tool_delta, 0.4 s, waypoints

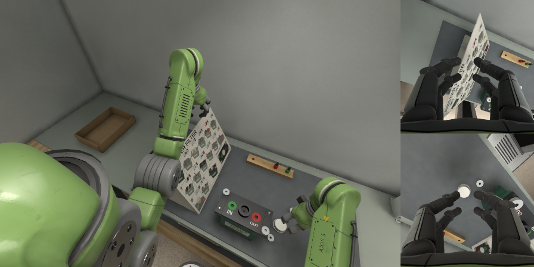R 336 680 184, 0 100 2, -96 1 -28, 24, tips 18 -20 146, 18 20 146, -18 21 146, -18 -20 147. L -15 469 550, 10 94 32, 99 -6 -13, 22, tips 19 19 147, 18 -19 146, -18 -19 147, -18 19 146. Base. Camera 1651, 0 74 67, 100 0 0

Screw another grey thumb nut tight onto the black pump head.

R503515555499502429499t500500500i500500500m500499500r500500500 L500500500500500500499t500500500m500500500r500500500 B500500500
